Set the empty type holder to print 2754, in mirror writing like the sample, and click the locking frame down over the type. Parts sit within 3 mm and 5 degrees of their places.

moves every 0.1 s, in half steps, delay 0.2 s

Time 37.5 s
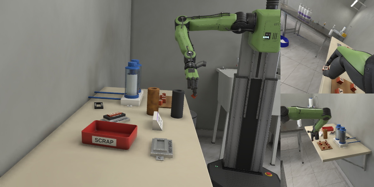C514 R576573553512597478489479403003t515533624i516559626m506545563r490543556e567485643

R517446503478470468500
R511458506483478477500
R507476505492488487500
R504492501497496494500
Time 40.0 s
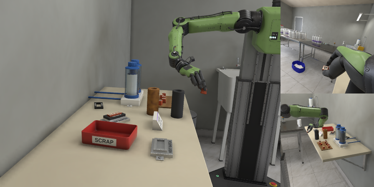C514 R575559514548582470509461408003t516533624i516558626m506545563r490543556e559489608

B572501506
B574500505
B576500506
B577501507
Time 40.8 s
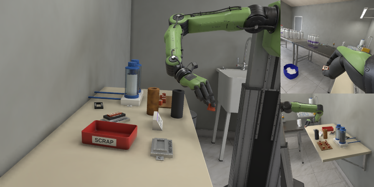C514 R567559451549582472512462409003t516533624i516558626m506545563r490543556e547489544

B574500507
B571501508
B568501507
B565500505
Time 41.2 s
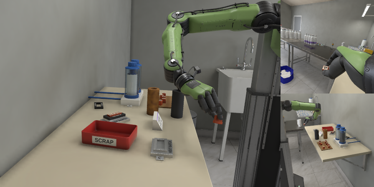C514 R563559418550582473514462409003t516533624i516558626m506545563r490543556e541489511

B561500504
B557500505
B552500506
B547500504
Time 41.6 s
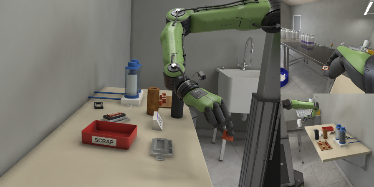C514 R560559389550582474515462409003t516533624i516558626m506545563r490543556e537489482

B541500504
Rt501515495 B536500504
B530500503
B524500502
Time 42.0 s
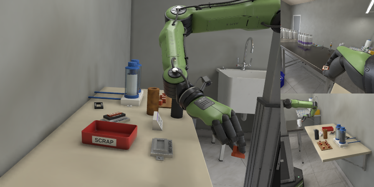C514 R558559368551582475517462409003t516533624i516558626m506545563r490543556e534489461

B517500502
B510500501
hold
hold
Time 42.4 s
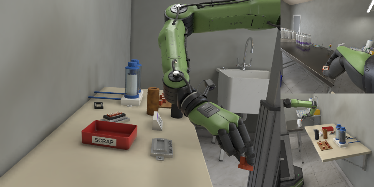C514 R558559357551582475517462409003t515533624i516559626m506545563r490543556e533489450

hold
hold
hold
R484508521505494495500
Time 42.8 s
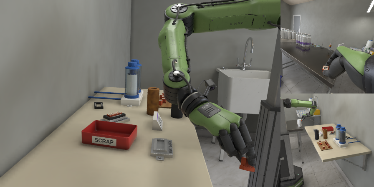C514 R558559357551582475517462409003t515533624i516559626m506545563r490543556e533489449

R464516547510490490500
R445524575515488485500
R436524591519488484500
R431522600521490484500
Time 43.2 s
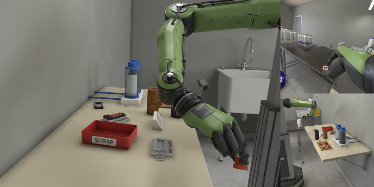C514 R554561361554581479519464409003t515533624i516559626m506545563r490543556e533489449

R432518602522494486500
R434514606520498488500
R435512608519500490500
R435510608519504492500
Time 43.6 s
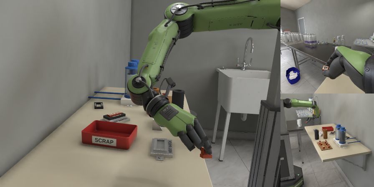C514 R541565381564576494521474406003t515533624i516559626m506545563r490543556e533489450

R436508606519508494500
R442504603520512496500
R451502595518512497500
R461500574514510499500
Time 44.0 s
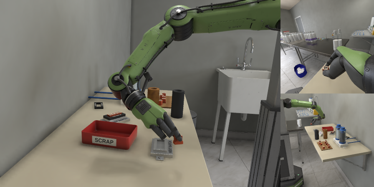C514 R527568403569573501517486403003t515533624i516559626m506545563r490543556e533491453

R474500554510508500500
R487500527506504501500
hold
R500500500
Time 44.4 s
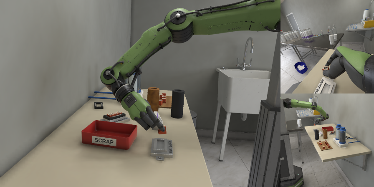C514 R519568419570572503509495401003t515533624i516559626m506545563r490543556e534493457

hold
R502506502500504500500
R505536507502522498500
R510566512504538497500
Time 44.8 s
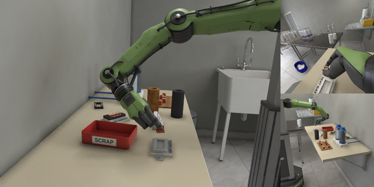C514 R518568421570572504509496400003t515533624i516559626m506545563r490543556e534493457

R510560510504530499500
R505534505501514504500
R500516500
R500508498501500504500
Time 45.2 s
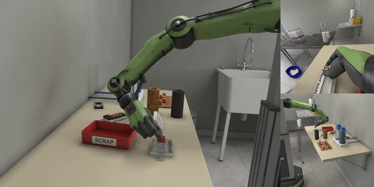C514 R520578422570571492490498400003t515533624i516559626m506545563r490543556e537498464

R500504498
hold
R500500500500500500500
hold
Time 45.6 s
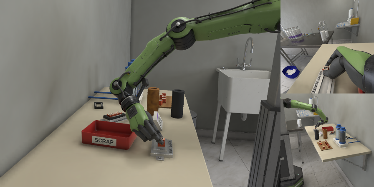C514 R520580422568573491489498401003t515533624i516559626m506545563r490543556e537499465

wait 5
R500500502
R500500508
R498500513500502500500
R498500513
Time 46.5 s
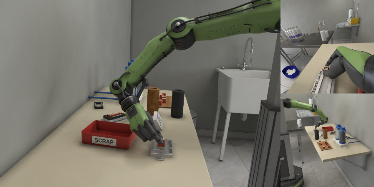C514 R520580422568573491489498401003t515533624i516559626m506545563r490543556e537499465

R498500513
R500502510500502500500
R501506506
R502508502498502502500
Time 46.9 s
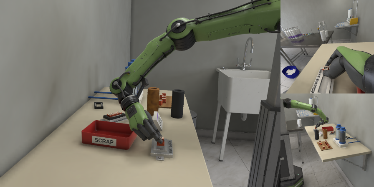C514 R519580424568573491488498401003t515533624i516559626m506545563r490543556e538500465

R502508500499500504500
R500506500501500504500
R500506500
R502506500500500502500
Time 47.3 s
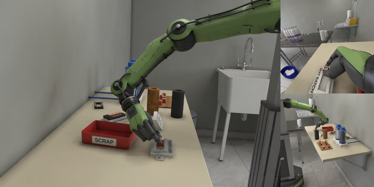C514 R519582425567573489487497401003t515533624i516559626m506545563r490543556e538500466

R502508500500500502500
R500508500501502504500
R500506498
R501502496
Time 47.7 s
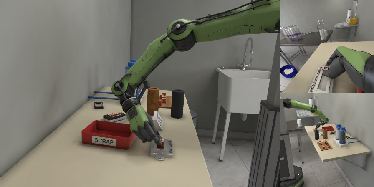C514 R520583425566575490487498401003t515533624i516559626m506545563r490543556e539500467

R501500496
R499500496500500502500
hold
hold
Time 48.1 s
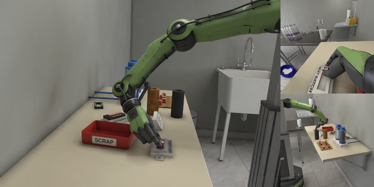C514 R520584425565575489486498401003t515533624i516559626m506545563r490543556e539500467

hold
hold
R500500500500500500500t501510497i502489496
Rt500503499i500497499
R500498500t500499500i500501500
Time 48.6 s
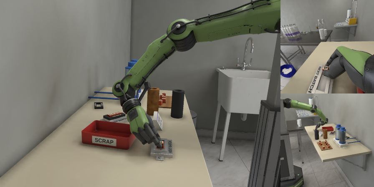C514 R519584424565576490486498401003t515533624i516559626m506545563r490543556e539500467

R500496500500498498500t500498500i500502500
R500486500499496496500t500497500i499503500
R500476498499496492500t500496500i499505500m500500501
R500468498498494490500t500492500i499509500m500500502r500498505
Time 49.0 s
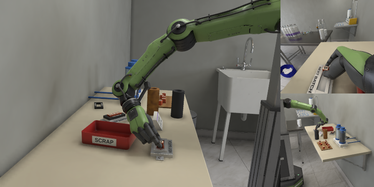C514 R519583424565575490487498401007t515531624i516561626m506545563r490543556e538500467

R497464493499492492500t500495500m500499507r500497506
R485456464497484505500m500499504r500498508
R473452430491476518500m500499507
R463458399488476533500m500500505r500500504
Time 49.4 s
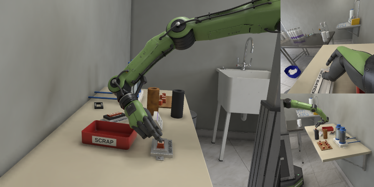C514 R519577423569572492492497400017t515524624i515569626m506544567r490540561e537499464

R458472386485482541500m500500505
R455482380483490548500
R451490383479498551500m500500502
R450494383477506553500
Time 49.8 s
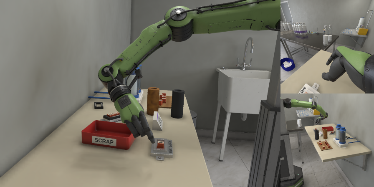C514 R510570403551586495509489401018t515524624i515570626m506543573r490540566e533491454

R450494383478510555500
R450492383477518559500
R452488385477526561500
R455480392477536559500
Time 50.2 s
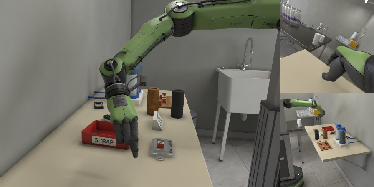C514 R499568378515597480512479403018t515524624i515570626m507543574r490540566e532487448

R462472405478542555500
R469466422480548546500
R476462439480550536500
R486466460484544525500
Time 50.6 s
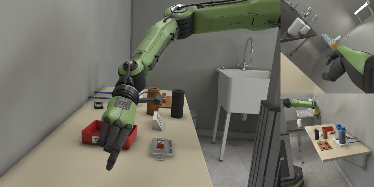C514 R488563357470590468499466406018t515524624i515570626m507543574r490540566e533490449

R493474475488534514500
R498486488495518507500
hold
hold
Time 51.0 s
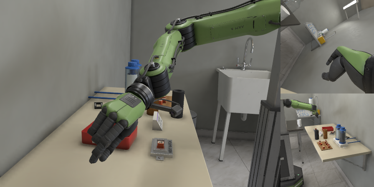C514 R485556349448581472479456413018t515524624i515570626m507543574r490540566e535500450

hold
hold
hold
hold
hold
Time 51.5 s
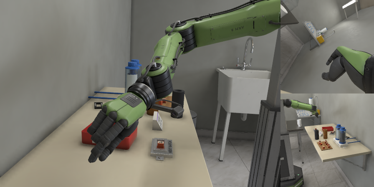C514 R485556349447580472479456413018t515524624i515570626m507543574r490540566e535502450

B500500498
B500500490
B499500477
B498500463
R498500502 B498500452
R499500504 B498500442
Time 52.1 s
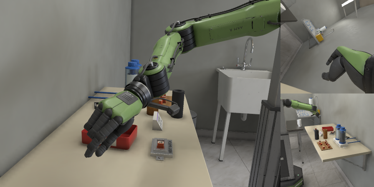C514 R481556356446580475475456414018t515524624i515570626m507543574r490540566e535502454

R498500502500502500500 B497500434
B497500427
B497500422
B497500419
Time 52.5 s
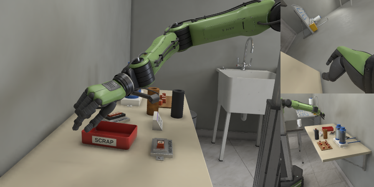C514 R467556390443580485460456419018t515524624i515570626m507543574r490540566e537502474

R500500500 B496500418
B496500419
B497500422
B497500427
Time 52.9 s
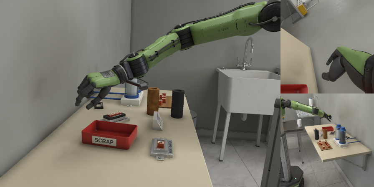C514 R458556438441580498443456431018t515524624i515570626m507543574r490540566e546502503

B497500433
B497500442
R502498498 B498500452
B499500463
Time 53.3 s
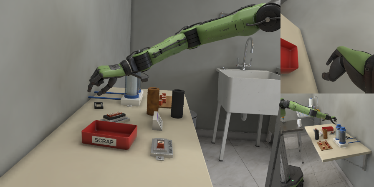C514 R460556481441580510430456444018t515524624i515570626m507543574r490540566e560502528

B499500475
R499500496500500500500 B499500488
R501500494 B496500497
R501500496 B487500500
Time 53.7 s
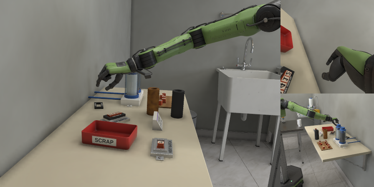C514 R464556501443580516425456451018t515524624i515570626m507543574r490540566e569502539

B474500499
B461500497
B450500496
B442500495
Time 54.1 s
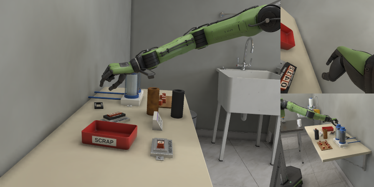C514 R469557504443580516425456451018t515524624i515570626m507543574r490540566e574503543

B436501495
R500498500 B433501495
B432500496
B434500498
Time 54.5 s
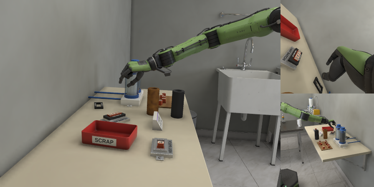C514 R489556523443580517424456452018t515524624i515570626m507543574r490540566e592503559

B439500496
B446500496
B455500497
B465500497
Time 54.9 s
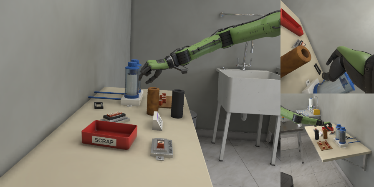C514 R510556542443580517424456453018t515524624i515570626m507543574r490540566e614503577

B478500498
B491500499
hold
hold
